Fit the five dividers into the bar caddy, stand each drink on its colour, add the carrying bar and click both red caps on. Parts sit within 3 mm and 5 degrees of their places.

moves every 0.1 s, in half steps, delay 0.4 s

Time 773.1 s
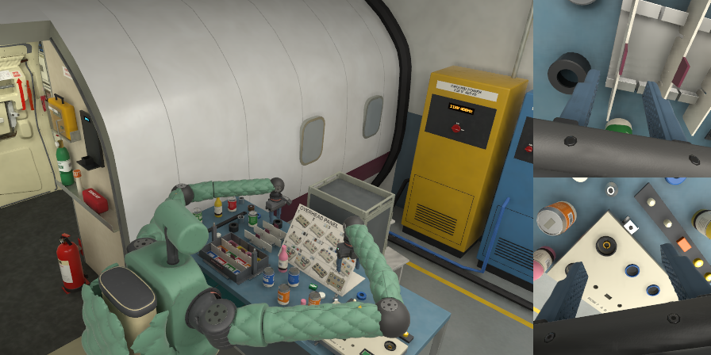C527 R592801631500600501597500525076e595745504 L518836778500600500429500430046e395779745

L496508498
hold
hold
L498496499500500500460
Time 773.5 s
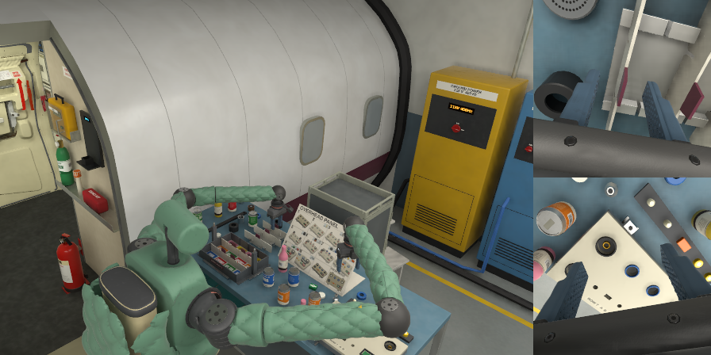C527 R592801631500600500597500525076e595745504 L520846776500600500429500430046e397784744

L498496499500500500460
L498496499500500500460
L498498499500500500465
hold
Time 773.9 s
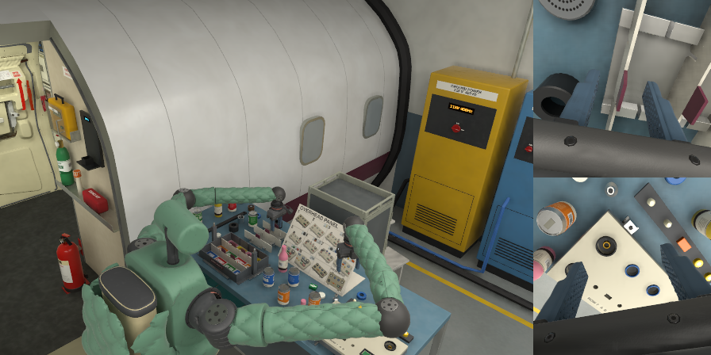C527 R592801631500600501597500525076e595745504 L520847776500600500429500430046e397784744

hold
hold
hold
L499474497e519488498
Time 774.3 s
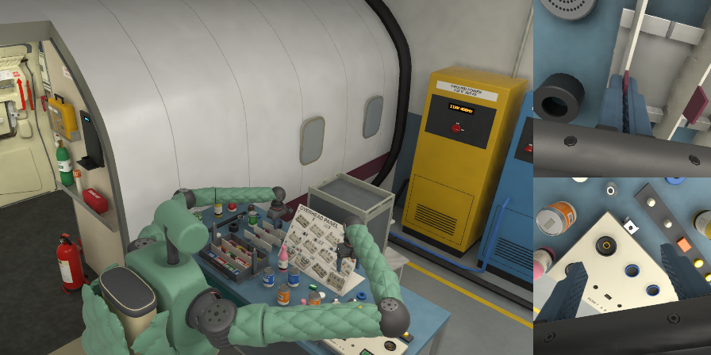C527 R592801631500600501597500525076e595745504 L520847776500600500429500430002e397784744

L497448497500498500500
L494424493500492500500
L489418486500484500500
L479432469500474500500
L470452451500466500500
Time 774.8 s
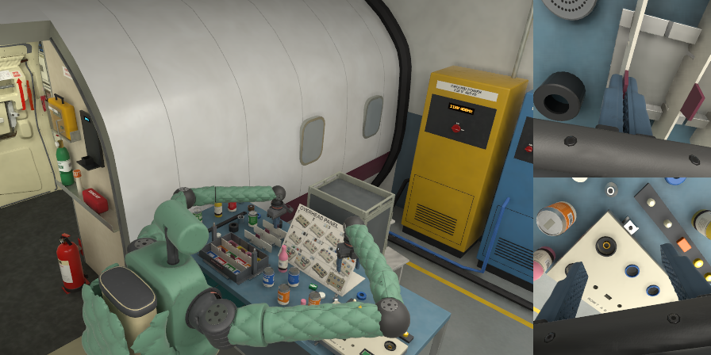C527 R592801631500600500597500525076e595745504 L520844776500600500429500430002e397783744

L463472441500464500500e472492503
L459480440500462500500
L460486438497462501500
L461490436497462501500
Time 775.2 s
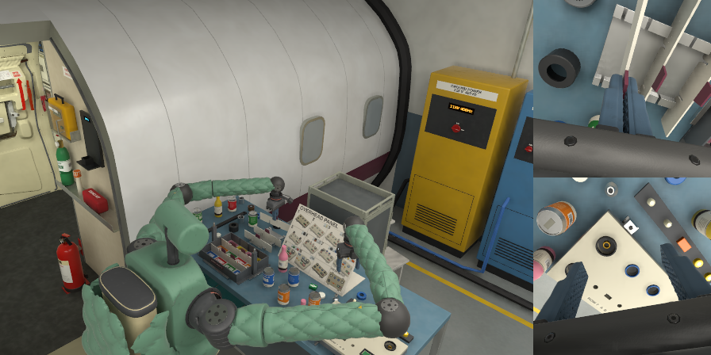C527 R592801631500600501597500525076e595745504 L517829771500600500441500420002e393777745

L459492435500462500500
L459492435500462500500e473498501
L459494435498462499500
L461496436498462499500
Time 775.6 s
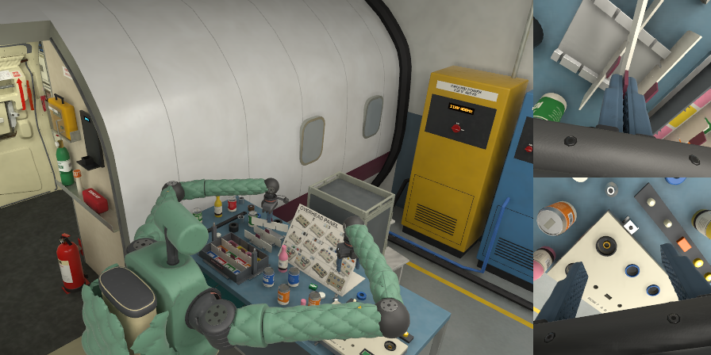C527 R592801631500600501597500525076e595745504 L509826758500600500466500406002e383775746

L460500438499462502500
L463498437499464502500
L461498436498464499500
L460496438498462499500e483498499
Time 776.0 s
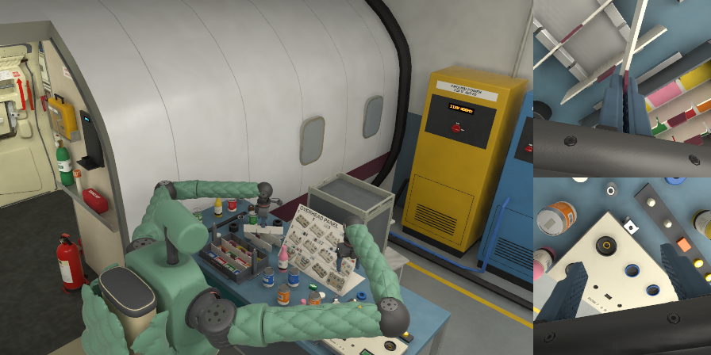C527 R592801631500600501597500525076e595745504 L500825744500600500495500400002e374774746

L459496435500462500500
L459496435500464500500
L459500435497462501500
L460500438497462501500
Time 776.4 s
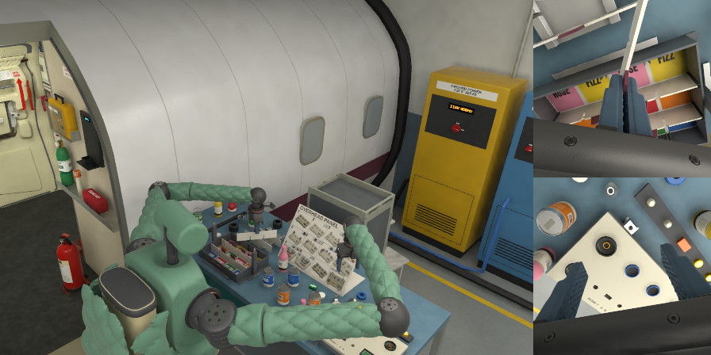C527 R592801631500600500597500525076e595745504 L492825730500600500523500403002e367776745

L462500439500464500500
L464500444500466500500e492500498
L472500456500474500500
L481500469500482500500
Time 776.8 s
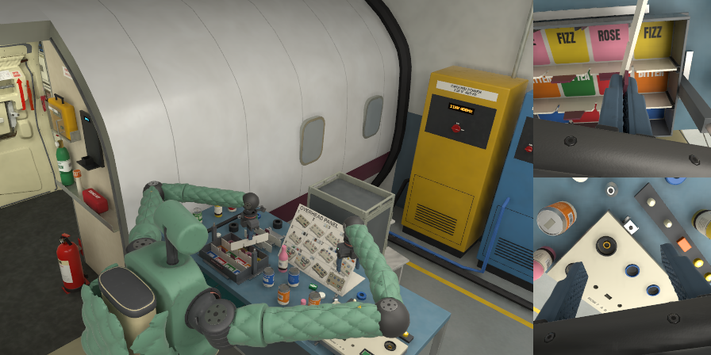C527 R592801631500600501597500525076e595745504 L484825716500600500550500413002e361775744

L490500482
hold
hold
L498498499500498500500
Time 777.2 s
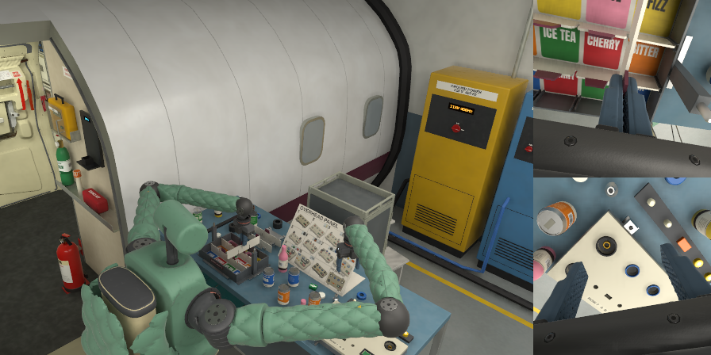C527 R592801631500600501597500525076e595745504 L477826706500600500568500427002e357775744

hold
L499498497500500500500
hold
L498496499
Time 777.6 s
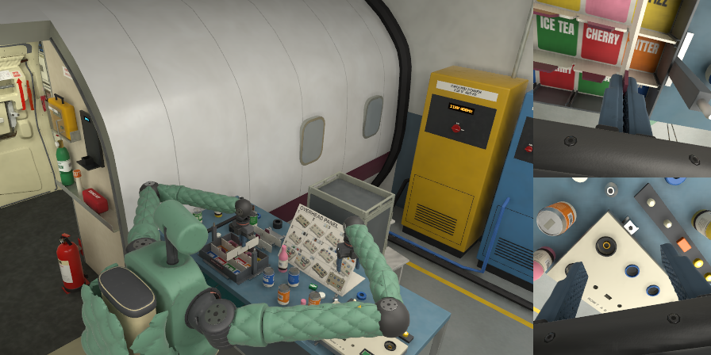C527 R592801631500600500597500525076e595745504 L476826704500600500570500429002e356775744

L498512499
L499542497
L499554497
L498538499
L498528499
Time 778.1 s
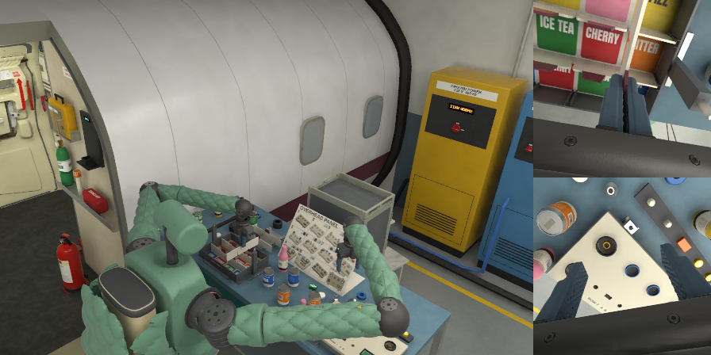C527 R592801631500600500597500525076e595745504 L476826704500600500570500429002e356775744

L499534497e508512502
L499538497
L498538499
L498532499
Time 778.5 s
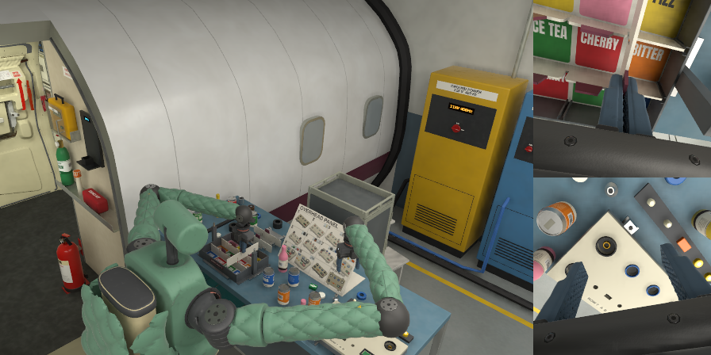C527 R592801631500600500597500525076e595745504 L476836704500600500570500429002e356780744

L498520499
L498510499
hold
L497498497
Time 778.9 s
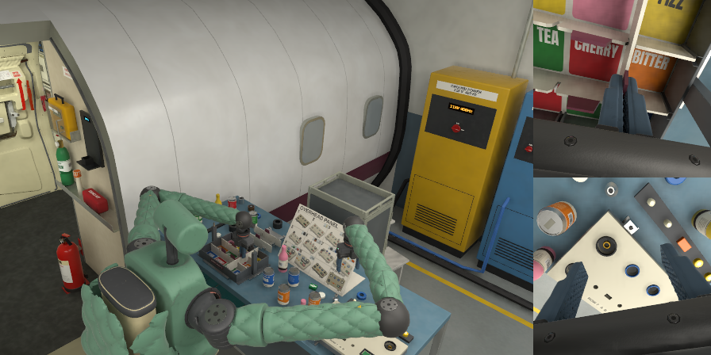C527 R592801631500600501597500525076e595745504 L476844704500600500570500429002e356782744

hold
hold
hold
hold
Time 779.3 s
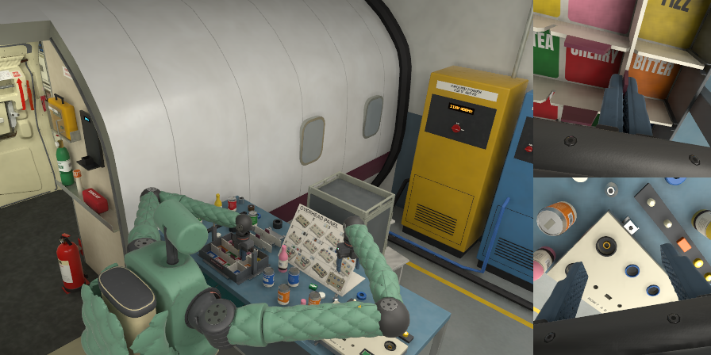C527 R592801631500600500597500525076e595745504 L476847704500600500570500429002e356784743

L498500499
hold
hold
L498500499500500500514
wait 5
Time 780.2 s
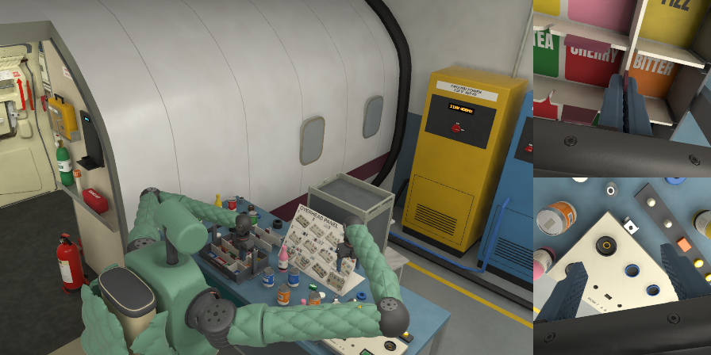C527 R592801631500600501597500525076e595745504 L476847704500600500570500429002e356784743

L499484497
L499464497
L499448502500508500500
L502444510500520500500
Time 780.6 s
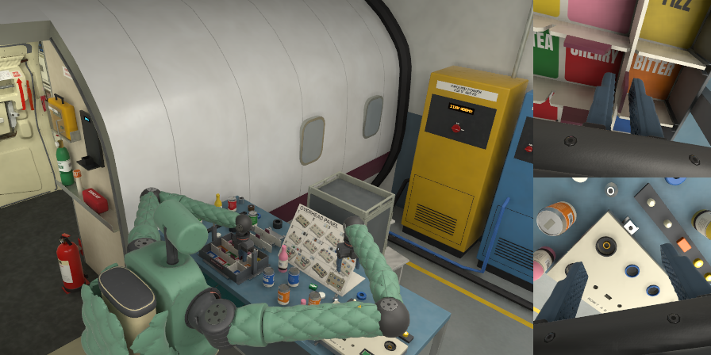C527 R592801631500600500597500525076e595745504 L476848704500600500570500429016e356784743

L507454519500528500500
L509470528500534500500e507484503
L512478536500536500530
L510484540500536500500
